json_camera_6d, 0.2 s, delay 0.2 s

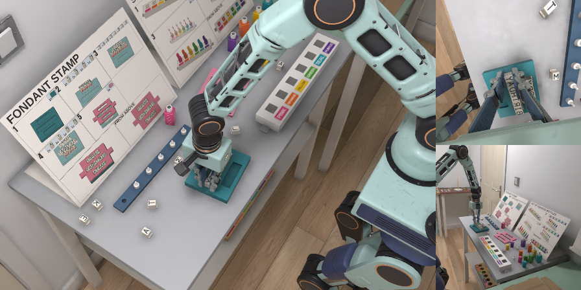R -25 91 1261, -1 54 84, -90 -38 24, 18. Base. Camera 1156, 0 -54 -84
{"arm": {"position": [-0.025, 0.091, 1.261], "rotation": [-0.443, 0.753, -0.486, -0.896, -0.375, 0.235], "gripper": 0.018}, "base": [0.000, 0.000, 0.000]}

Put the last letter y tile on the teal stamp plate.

{"arm": {"position": [-0.025, 0.094, 1.266], "rotation": [-0.443, 0.753, -0.486, -0.896, -0.375, 0.235], "gripper": 0.012}, "base": [0.000, 0.000, 0.000]}
